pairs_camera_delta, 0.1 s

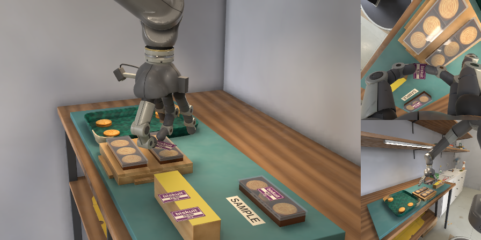R -51 47 987, -5 94 33, 45 -27 85, 20, tips 0 -24 158, 30 111 168, 0 19 160, -30 111 168. Base. Camera 467, 0 -95 -33

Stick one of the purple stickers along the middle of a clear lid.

position x=+0 y=-11 z=+41 rotation rx=+0.9 ry=+15.0 rz=+5.6 grip=-15 thumb thumb_x=+0 thumb_y=+2 thumb_z=-1 index index_x=+0 index_y=+5 index_z=-4 middle middle_x=+0 middle_y=-3 middle_z=-1 ring ring_x=+0 ring_y=+0 ring_z=+0
